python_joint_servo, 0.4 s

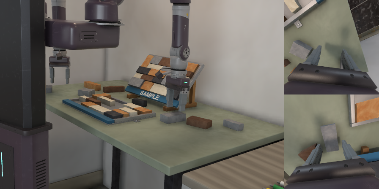R joints 14 69 7 100 -1 4 6, 413 -277 61, 0 0 -100, 32 95 0, 65. L joints 30 53 32 88 4 8 1, 366 364 79, -1 -2 -100, -58 81 -1, 65. Torso joints 909. Base. Camera -817 -956 413, 80 55 -22, 58 -82 5
right.servo_j([0.246, 1.203, 0.131, 1.743, -0.014, 0.065, 0.096])
right.gripper.move(0.065)
left.servo_j([0.528, 0.925, 0.555, 1.544, 0.067, 0.132, 0.023])
left.gripper.move(0.065)
torso.move(0.909)
base.move(0.000, 0.000, 0.000)

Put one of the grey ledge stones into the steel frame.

right.servo_j([0.247, 1.203, 0.131, 1.743, -0.015, 0.066, 0.095])
left.servo_j([0.716, 1.125, 0.401, 1.256, 0.001, 0.364, 0.059])
